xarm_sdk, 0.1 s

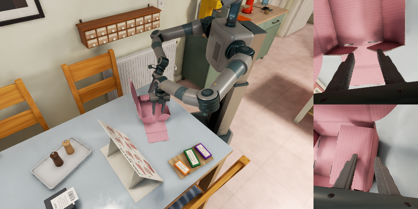R 587 -19 99, 45 28 -85, -1 -95 -32, 38. L 584 213 116, 7 0 -100, -100 2 -7, 51. Base. Camera 834 1105 1100, -19 -69 -70, -97 24 2
right.set_servo_cartesian([586.9, -19.5, 99.4, -159.1, -24.8, -9.9])
right.set_gripper_position(252)
left.set_servo_cartesian([583.9, 212.7, 116.0, -176.2, 0.0, -91.3])
left.set_gripper_position(340)
base.move(0.0, 0.0, 0.0)

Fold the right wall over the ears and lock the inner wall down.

right.set_servo_cartesian([586.6, -20.4, 96.8, -159.6, -24.6, -9.6])
right.set_gripper_position(250)
left.set_servo_cartesian([576.7, 212.3, 102.8, -178.0, 0.2, -92.0])
